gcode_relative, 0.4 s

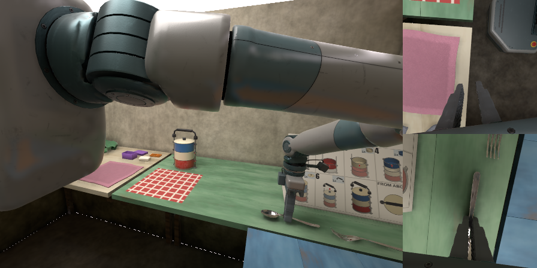R 470 -532 20, 1 0 -100, -100 2 -1, 6. L 426 344 124, 0 0 -100, -98 -19 0, 25. Base. Camera -157 -401 437, 93 28 -22, 29 -96 2

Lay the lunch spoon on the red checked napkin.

T1 G91 G1 X12.5 Y83.4 Z12.9 A0.0 B0.0 C0.0 S0.0
T2 G91 G1 X44.7 Y-43.9 Z-33.6 A0.0 B-0.1 C-6.7 S25.4
